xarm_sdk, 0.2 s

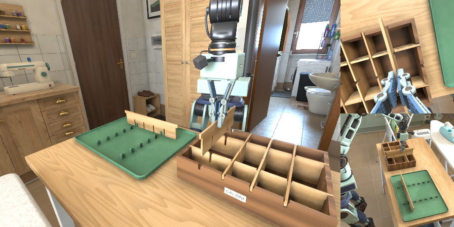R 571 115 167, 0 0 -100, -19 -98 0, 4. Base. Camera 1035 201 364, -83 -43 -36, -45 89 -4
arm.set_servo_cartesian([571.1, 114.7, 167.3, -179.9, -0.1, -11.0])
arm.set_gripper_position(23)
base.move(0.0, 0.0, 0.0)

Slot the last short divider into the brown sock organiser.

arm.set_servo_cartesian([571.3, 115.2, 165.7, -179.9, -0.1, -10.9])
arm.set_gripper_position(0)
base.move(-0.1, 0.1, 0.0)
